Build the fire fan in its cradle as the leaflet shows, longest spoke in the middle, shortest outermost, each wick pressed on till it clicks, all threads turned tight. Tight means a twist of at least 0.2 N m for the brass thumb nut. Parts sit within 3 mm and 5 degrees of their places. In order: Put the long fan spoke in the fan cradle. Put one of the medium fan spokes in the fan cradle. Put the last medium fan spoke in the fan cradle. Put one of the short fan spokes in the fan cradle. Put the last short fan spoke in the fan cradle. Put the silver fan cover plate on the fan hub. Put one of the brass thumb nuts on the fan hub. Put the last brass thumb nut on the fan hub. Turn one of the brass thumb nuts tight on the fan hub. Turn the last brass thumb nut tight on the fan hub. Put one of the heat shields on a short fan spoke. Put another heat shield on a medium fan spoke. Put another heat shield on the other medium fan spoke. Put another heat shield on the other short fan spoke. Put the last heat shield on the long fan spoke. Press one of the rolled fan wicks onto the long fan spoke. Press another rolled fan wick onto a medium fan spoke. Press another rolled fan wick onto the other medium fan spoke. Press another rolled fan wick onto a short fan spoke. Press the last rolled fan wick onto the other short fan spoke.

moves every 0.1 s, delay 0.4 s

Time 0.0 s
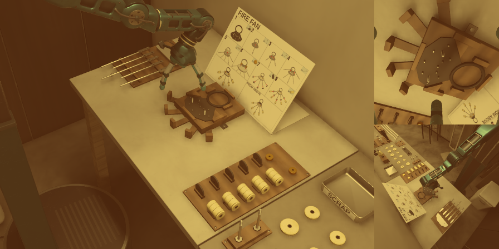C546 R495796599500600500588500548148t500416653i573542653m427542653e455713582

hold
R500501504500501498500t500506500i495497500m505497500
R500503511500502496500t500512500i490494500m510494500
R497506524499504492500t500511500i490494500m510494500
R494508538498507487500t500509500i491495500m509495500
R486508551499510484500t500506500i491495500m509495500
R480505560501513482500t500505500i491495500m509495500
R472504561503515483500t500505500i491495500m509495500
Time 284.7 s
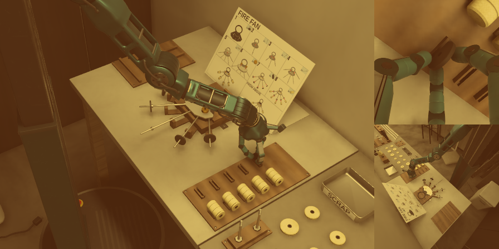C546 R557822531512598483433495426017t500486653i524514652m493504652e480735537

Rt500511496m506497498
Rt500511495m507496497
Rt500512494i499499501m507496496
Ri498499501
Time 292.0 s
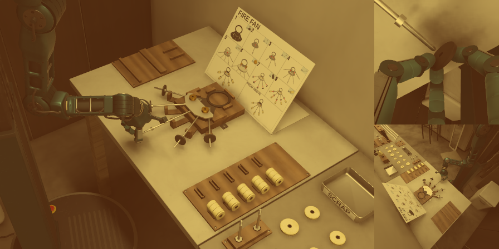C546 R454819554487597520433506426014t500489653i523514653m493504653e384767539

R504500503
R504500503
hold
hold
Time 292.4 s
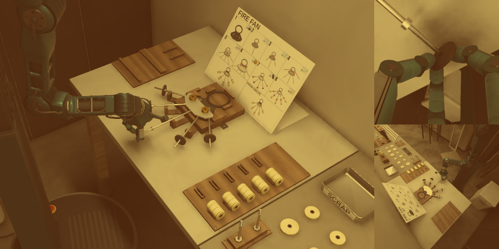C546 R456819555488597521434507425014t500489653i523514653m493504653e385767539

Rt500501498i501500499
Rt500502497i502501499
Ri504502499
Rt500506496i501501500
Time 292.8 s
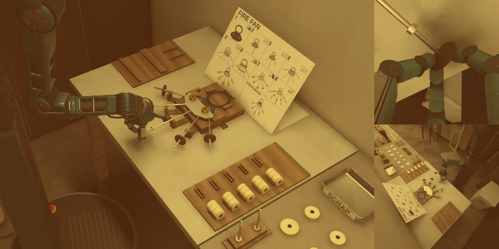C546 R456819556488597521434508425014t500489653i523514653m493504653e386767538

Rt500509496i499500500
Rt500509497m505497497
hold
R503500502
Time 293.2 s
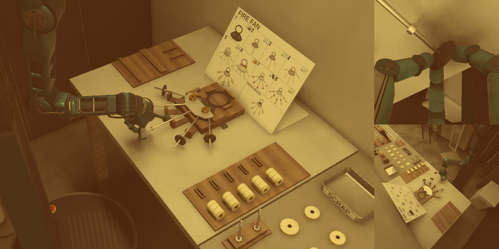C546 R456819556488597521434508425016t500487652i526515652m494503652e386767538

R507500505
R511500507499500501500
R512500508
R512499508
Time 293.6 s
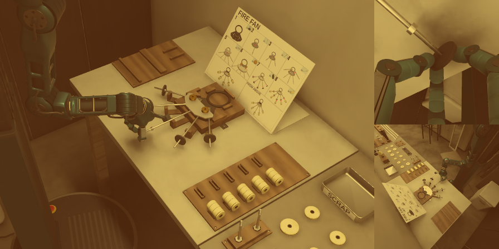C546 R457819556488597521434508425015t500488653i525514652m493504652e386767538

R511499508
R510500507500499501500
R509500506
R506500504
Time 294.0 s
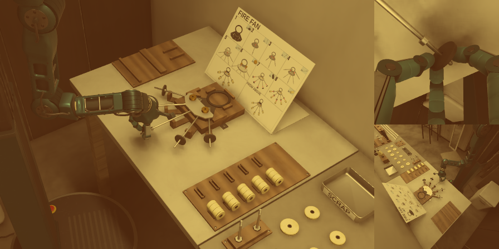C546 R462818560487597520434506425015t500488653i524514652m493504652e391768537

R503500502
hold
hold
hold
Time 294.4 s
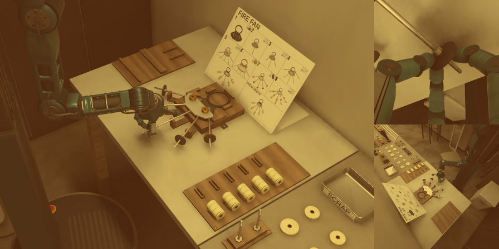C546 R465819562485597519434505425015t500488653i524514652m493504652e396768536

hold
hold
hold
hold
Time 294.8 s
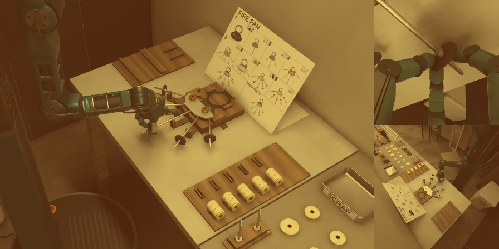C546 R465819562486597520434505425015t500488653i524514652m493504652e396768536

hold
Rt500501500m503498499
R499500500t500499500m501500500
Ri501501500m499500500
Rt500499499i502501500m498501499
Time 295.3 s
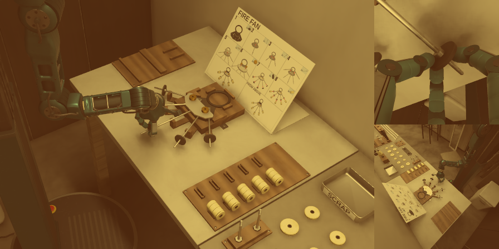C546 R465818562486597520434505425015t500488653i524514652m493504652e396768536

Rt500499499i503502500m498501499
Rt500498500i503502500m497502500
Rt500488499i507504500m488507500
Rt500484500i511506500m483510501
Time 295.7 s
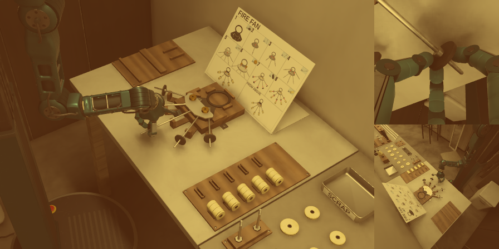C546 R465819562486597520434506425018t500486653i525514652m492504653e395768536

Rt500482499i514508500m481511500
Rt500489500i509505500
Ri504502500
Ri499499500
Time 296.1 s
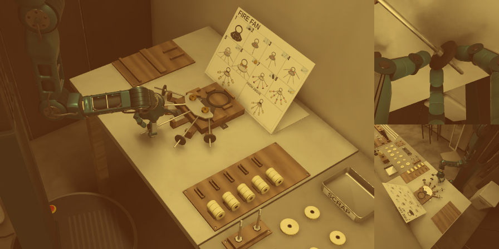C546 R465819562486597520434505425043t500473653i534519653m480511652e395768536

R500499499i497498500
R499498498i496498500
R501492496499501500500i496498500
R505482492i496498500
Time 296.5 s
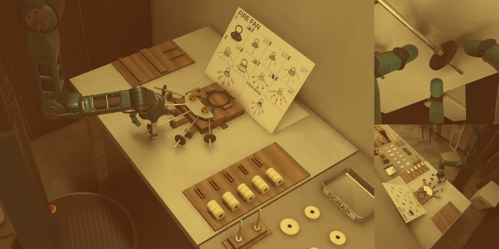C546 R465819562486597520434505425060t500465653i539523653m470517652e395768536

R513478481498504500500i496497500
R523483467497508500500i495497500
R531490456496512500500
R536495450495514500500
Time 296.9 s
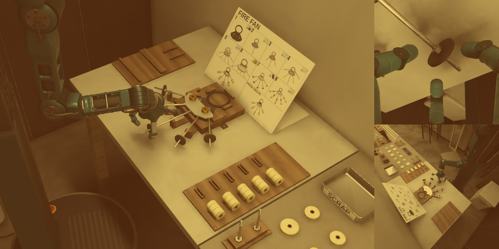C546 R466813559486597519433505426057t500465653i535520653m470517652e396768537

R537497447494514500500
R538499445494515500500
R539499444494516499500
R539500443493516498500
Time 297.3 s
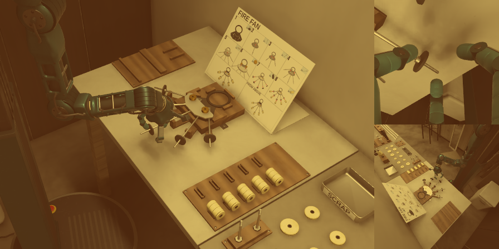C546 R477810543489598516423502436054t500465653i531518653m470517652e407769536

R539500443493516498500
R539500444494516498500
R539500445495515498500
R538500447495515497500
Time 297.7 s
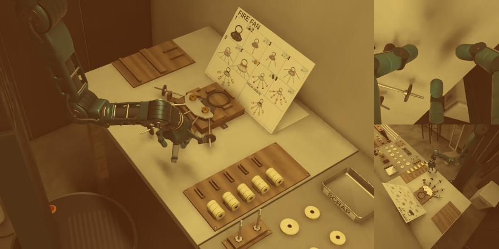C546 R492809520492599511411498454053t500465653i531518653m470517652e421766529

R536500450495514497500
R533501454495513497500
R528503461496511498500
R521507471497508498500
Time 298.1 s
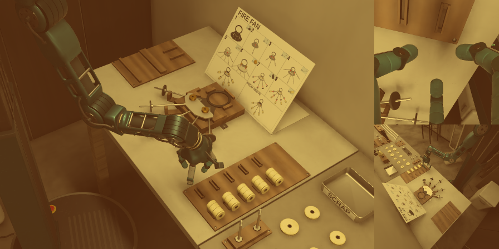C546 R508810497496600506403497475053t500465653i531518653m470517652e435760519

R513507483498505498500
R505504494
R501501499
R500500501499500499500
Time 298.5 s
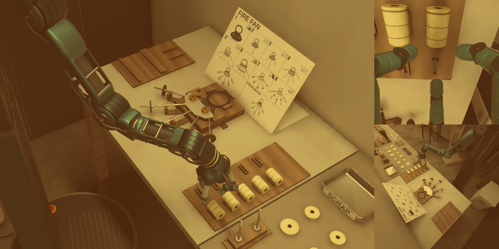C546 R520811479499600501400499492053t500465653i531518653m470517652e446752511

hold
hold
R501510500
R501519500
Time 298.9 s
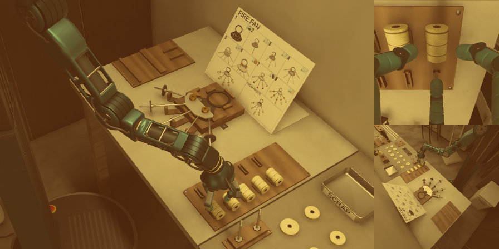C546 R521812478500600500400500493053t500465653i531518653m470517652e446751510

R500521500
R500518500
R500515500
R500513500
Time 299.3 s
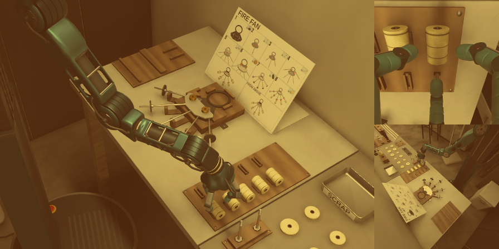C546 R521817478500600500400500493053t500465653i531518653m470517652e447751510

R500508500
R499503500500501500500
R500500500
hold
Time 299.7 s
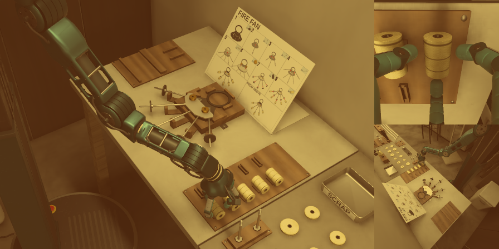C546 R521823478500600500400500493053t500465653i531518653m470517652e448750510

hold
Rt500503500i497498500m502499500
Rt500505500i495497500m504498500
Rt500505500
Rt500505500i495497500m504498500
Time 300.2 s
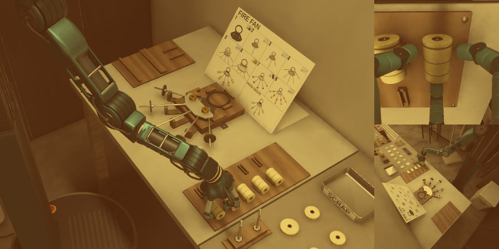C546 R521823478500600500400500494053t500465653i531518653m470517652e448750510

Rt500505500i495497500m504498500
Rt500505500i495497500m504498500
Rt500505500i495497500m504498500
Rt500502499i496498498m502499499
Rt500507497i490494495m508495496
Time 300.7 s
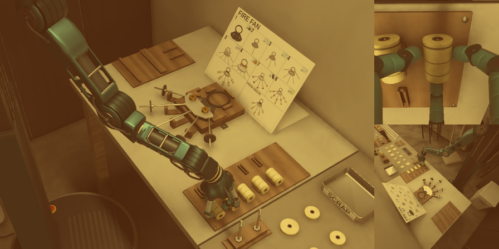C546 R521823478500600500400500494040t500472653i525514653m475515652e448750510

Rt500512495i484491492m514492493
Rt500514495i483490492m516491493
Rt500513495
Rt500509497i488493495m509495497
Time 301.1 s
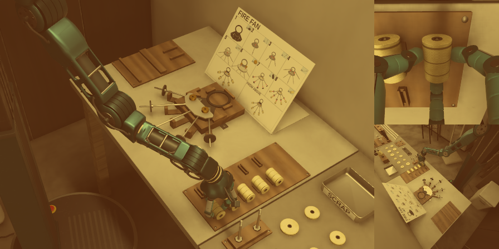C546 R521823478500600500400500494038t500473653i523513653m476514652e448750510

hold
hold
R496490504500497500500
R490482510500493500500
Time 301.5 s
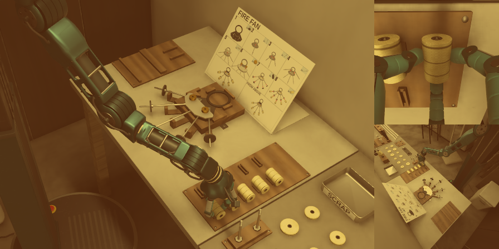C546 R521823478500600500400500494035t500475652i522513652m478513651e448750510

R476483523500485500500
R463490535500478500500t500510495i487492494m511494495
R454497543500472500500t500512495i485491493m513493494
R452499546500470500500t500513494i484490492m514492493
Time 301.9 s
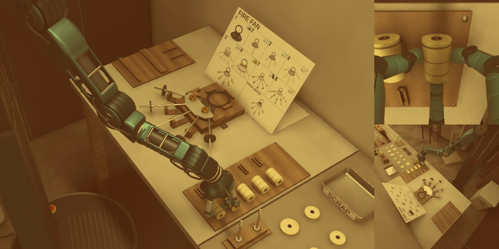C546 R520821479500600500400500491035t500474652i522513652m477513652e445752511

R452501547500469501500t500513495m514492494
R452501547501469501500i484490492
R451501546501469501500i484490492
R451501546501470501500
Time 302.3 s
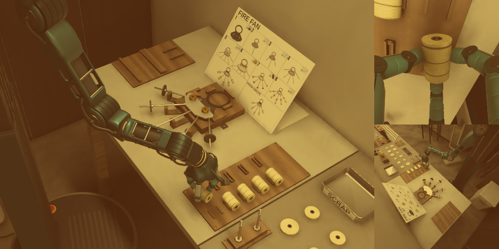C546 R505817494501600499408501460035t500475652i522513652m478513651e429763521

R451501547500470501500
R451501547500469501500
R452501546501469501500
R452501545501470501500
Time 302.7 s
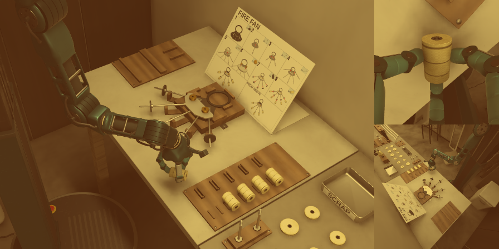C546 R483817515501600499438500422034t500475652i522513652m478513651e412768531

R454502544501471501500
R458503540501473501500
R468506530501480501500
R479508520500487501500
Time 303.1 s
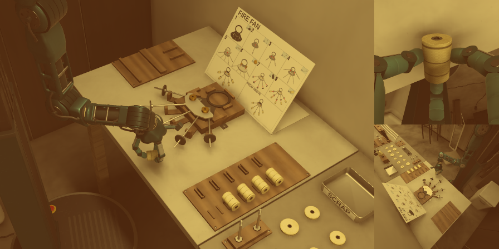C546 R466817532501600499471500404034t500475652i522513652m478513651e396768538

R490507510500493500500
Rt500509497i489492495m509495497
Ri489492495
R500500500501501501500i489492495
